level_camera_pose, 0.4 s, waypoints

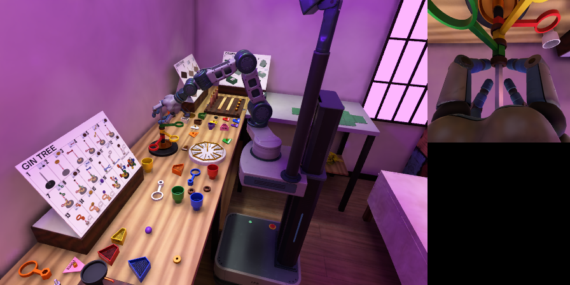R -272 595 1253, -68 72 16, -66 -50 -57, 44, tips 0 -33 158, 34 0 158, 0 30 157, -32 0 157. Base. Camera 802, 2 51 86, 100 -4 0
R432649563432572516434450443044t500500500i500500500m500500500r500500500 B500500500

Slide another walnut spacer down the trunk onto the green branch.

R432650563433572516434451443044t500501500i499500500m500501500r499500500
